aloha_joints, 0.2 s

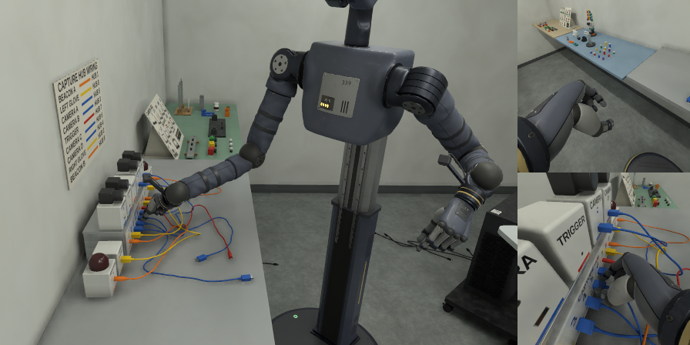R joints 14 11 2 67 -42 -84 148, 492 -490 42, 44 -43 -79, -70 -72 0, 2, tips 15 33 124, 16 59 125, 6 41 64, -10 38 59, -20 38 54. L joints -50 16 50 137 71 -62 10, 265 371 241, 19 -49 -85, -93 -36 0, 17, tips 15 -24 124, 15 -69 126, 6 -43 74, -9 -40 66, -21 -39 60. Torso joints 909. Base. Camera 1180 630 776, -69 -60 -40, -67 74 5
[-0.866, 0.279, 0.875, 2.389, 1.244, -1.088, 0.178, 0.17, 0.015, -0.024, 0.124, 0.015, -0.069, 0.126, 0.006, -0.043, 0.074, -0.009, -0.040, 0.066, -0.021, -0.039, 0.060, 0.244, 0.184, 0.042, 1.175, -0.727, -1.463, 2.578, 0.02, 0.015, 0.033, 0.124, 0.016, 0.059, 0.125, 0.006, 0.041, 0.064, -0.010, 0.038, 0.059, -0.020, 0.038, 0.054, 0.909, 0.000, 0.000, 0.000]

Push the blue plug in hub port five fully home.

[-0.864, 0.280, 0.874, 2.389, 1.242, -1.089, 0.180, 0.18, 0.015, -0.024, 0.124, 0.015, -0.069, 0.126, 0.006, -0.043, 0.074, -0.009, -0.040, 0.066, -0.021, -0.039, 0.059, 0.268, 0.181, 0.051, 1.149, -0.720, -1.477, 2.570, 0.00, 0.020, 0.073, 0.103, 0.024, 0.020, 0.101, 0.006, 0.041, 0.063, -0.010, 0.038, 0.058, -0.020, 0.038, 0.054, 0.909, 0.000, 0.000, 0.000]
